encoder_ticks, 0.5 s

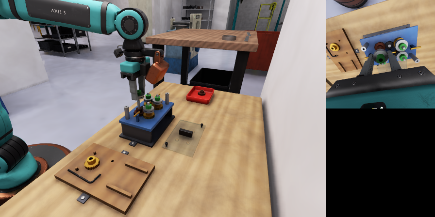R joints -17 5 94 0 80 22, 685 185 157, 0 0 -100, 9 100 0, 39. Camera 952 -309 412, -29 82 -49, 94 33 0
1860,2107,3119,2047,2961,2298,39

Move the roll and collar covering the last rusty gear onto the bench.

1768,2171,3021,2047,2997,2389,34
